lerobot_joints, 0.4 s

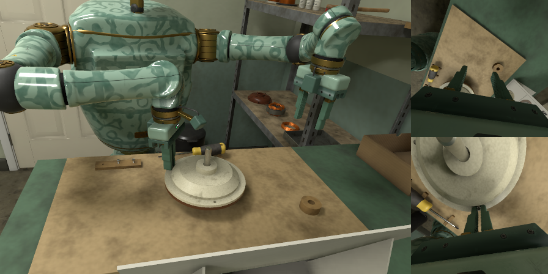R joints 101 17 -88 106 -129 107 5, 455 -5 72, 5 6 -100, 76 -65 0, 8. L joints 110 50 -77 87 148 -140 10, 554 319 203, -1 0 -100, 99 14 0, 55. Torso joints 227. Base. Camera 997 -196 471, -77 41 -48, 42 90 9
{"right_j1.pos": 100.8, "right_j2.pos": 16.9, "right_j3.pos": -88.3, "right_j4.pos": 105.6, "right_j5.pos": -129.0, "right_j6.pos": 107.1, "right_j7.pos": 5.2, "right_grip.pos": 7, "left_j1.pos": 110.0, "left_j2.pos": 49.9, "left_j3.pos": -76.9, "left_j4.pos": 86.5, "left_j5.pos": 147.5, "left_j6.pos": -140.0, "left_j7.pos": 9.8, "left_grip.pos": 50, "t1.pos": 226.7, "forward.pos": 0.0, "left.pos": 0.0, "turn_left.pos": 0.0}

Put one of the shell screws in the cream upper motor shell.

{"right_j1.pos": 100.8, "right_j2.pos": 16.9, "right_j3.pos": -88.2, "right_j4.pos": 105.4, "right_j5.pos": -128.9, "right_j6.pos": 107.1, "right_j7.pos": 5.0, "right_grip.pos": 21, "left_j1.pos": 110.0, "left_j2.pos": 49.9, "left_j3.pos": -76.9, "left_j4.pos": 86.5, "left_j5.pos": 147.5, "left_j6.pos": -140.0, "left_j7.pos": 9.8, "left_grip.pos": 50, "t1.pos": 226.8, "forward.pos": 0.0, "left.pos": 0.0, "turn_left.pos": 0.0}
